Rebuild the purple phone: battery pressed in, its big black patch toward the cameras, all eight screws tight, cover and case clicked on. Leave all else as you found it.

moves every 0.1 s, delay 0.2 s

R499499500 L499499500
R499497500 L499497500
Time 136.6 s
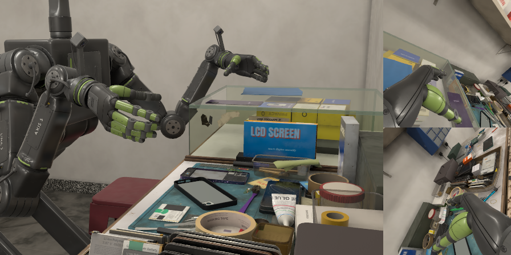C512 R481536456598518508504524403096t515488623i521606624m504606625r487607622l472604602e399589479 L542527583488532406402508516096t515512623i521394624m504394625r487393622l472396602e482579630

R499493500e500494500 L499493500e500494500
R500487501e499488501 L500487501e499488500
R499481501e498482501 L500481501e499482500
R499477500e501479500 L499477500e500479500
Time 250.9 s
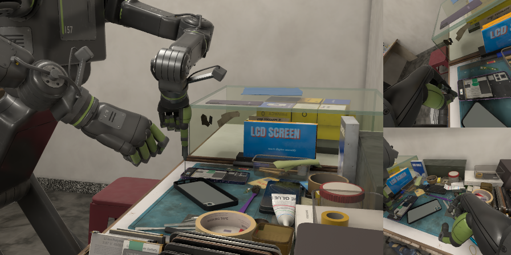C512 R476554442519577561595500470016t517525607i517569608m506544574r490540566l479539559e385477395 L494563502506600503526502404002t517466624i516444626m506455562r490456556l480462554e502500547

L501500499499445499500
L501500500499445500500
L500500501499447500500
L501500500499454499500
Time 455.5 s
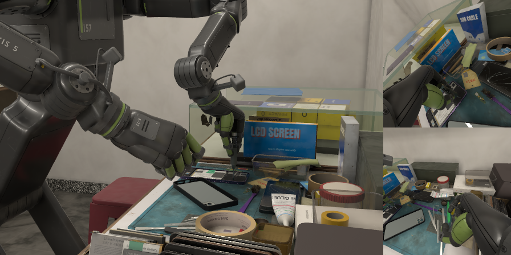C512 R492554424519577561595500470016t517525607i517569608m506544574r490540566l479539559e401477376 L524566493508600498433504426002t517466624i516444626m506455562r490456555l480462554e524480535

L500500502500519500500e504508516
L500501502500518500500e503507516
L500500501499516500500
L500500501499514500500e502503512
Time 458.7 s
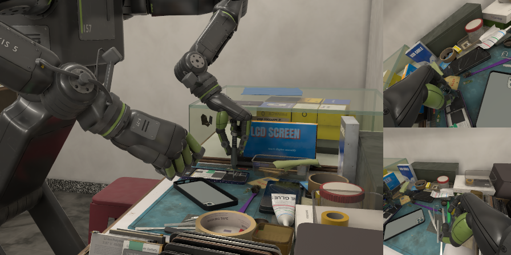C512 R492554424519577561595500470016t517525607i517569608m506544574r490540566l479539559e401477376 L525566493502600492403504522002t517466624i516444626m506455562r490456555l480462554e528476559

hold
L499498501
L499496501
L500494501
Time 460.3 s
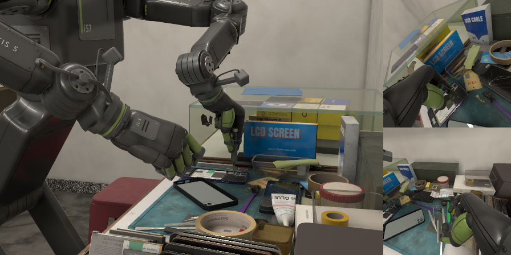C512 R492554424519577561595500470016t517525607i517569608m506544574r490540566l479539559e401477376 L524564493509600500457504410002t517466624i516444626m506455562r490456555l480462554e524488537

L498499499500445500500
L499499499499446500500
L499500501499445500500
L500500501500445500500
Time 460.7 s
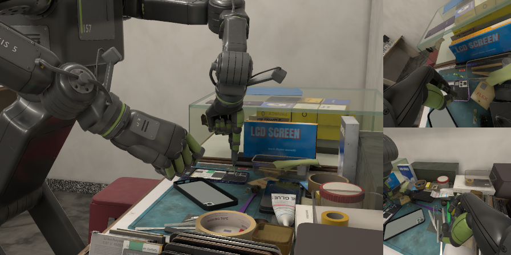C512 R492554424519577561595500470016t517525607i517569608m506544574r490540566l479539559e401477376 L524564492506600506536504407002t517466624i516444626m506455562r490456555l480462554e522489532

L500501500500446500500
L500501500499446500500e506507527
L501500500499447499500
L501500501500453500500
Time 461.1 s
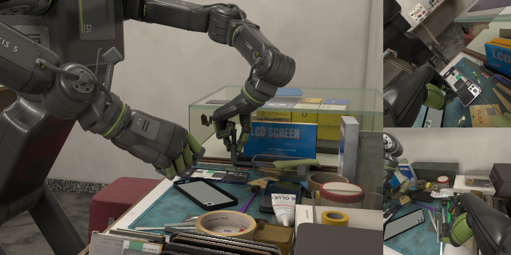C512 R492554424519577561595500470016t517525607i517569608m506544574r490540566l479539559e400477376 L524564491500600509588504453002t517466624i516444626m506455562r490456555l480462554e523493537

L500500501500461500500e502509534
L500499501499471500500
L500499501499480500500
L499499501500489500500
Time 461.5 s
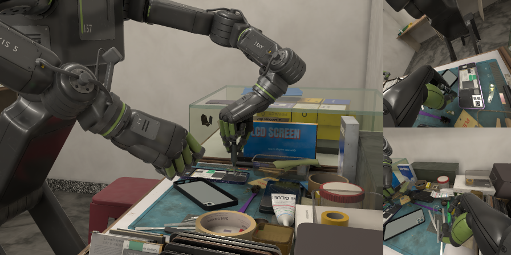C512 R492554424519577561595500470016t517525607i517569608m506544574r490540566l479539559e400477376 L524564491495600507598504517002t517466624i516444626m506455562r490456555l480462554e525496552

L499499501
hold
hold
L499501501
L499503502
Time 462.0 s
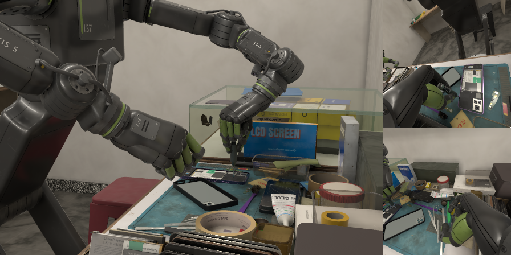C512 R492554424519577561595500470016t517525607i517569608m506544574r490540566l479539559e400477376 L524564491494600507595504531002t517466624i516444626m506455562r490456555l480462554e525497558

L499504502
L499503501
hold
L499500501
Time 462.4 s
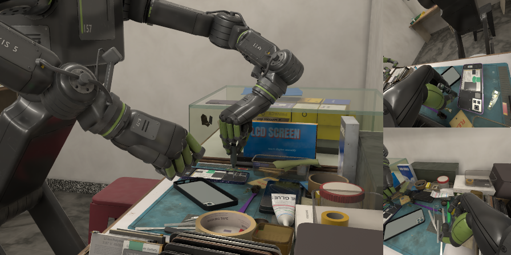C512 R492554424519577561595500470016t517525607i517569608m506544574r490540566l479539559e400477376 L524566491494600507595504531002t517466624i516444626m506455562r490456555l480462554e525497558

L500501501
hold
hold
L499501502
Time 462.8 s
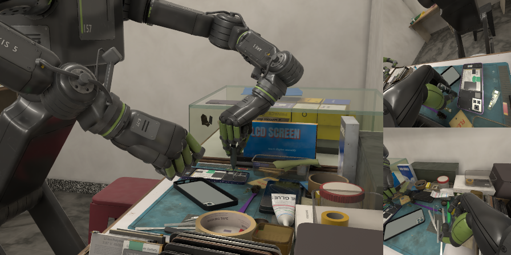C512 R492554424519577561595500470016t517525607i517569608m506544574r490540566l479539559e400477376 L524566491494600506595504530002t517466624i516444626m506455562r490456555l480462554e525498557

hold
hold
L499501502500507500500
L499501502500513500500
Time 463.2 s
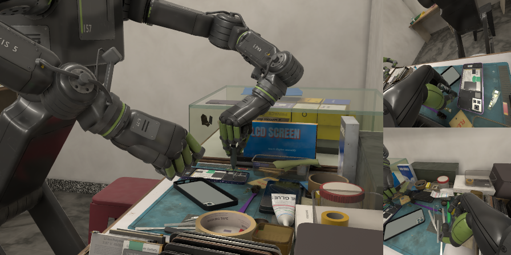C512 R492554424519577561595500470016t517525607i517569608m506544574r490540566l479539559e401477376 L524566491494600506595504530002t517466624i516444626m506455562r490456555l480462554e525498558

L499501501500518500500
L499501501500521500500
L499501502500523500500
L499501503500523499500
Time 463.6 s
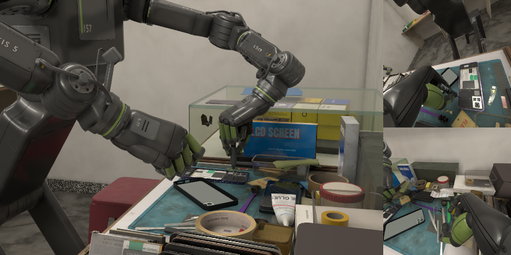C512 R492554424519577561595500470016t517525607i517569608m506544574r490540566l479539559e401477376 L524566491495600507599504511002t517466624i516444626m506455562r490456555l480462554e525497551

L499501503500523499500
L499501502500522500500
L499501502500522500500
L499501502501523500500
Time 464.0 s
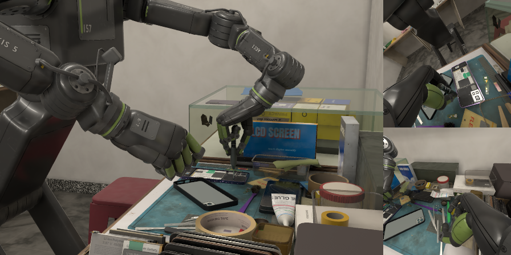C512 R492554424519577561595500470016t517525607i517569608m506544574r490540566l479539559e401477376 L524566491498600508598504481002t517466624i516444626m506455562r490456555l480462554e524496545

L499501503501523500500
L499501502500522500500
L499501502500522500500
L500501502500522500500
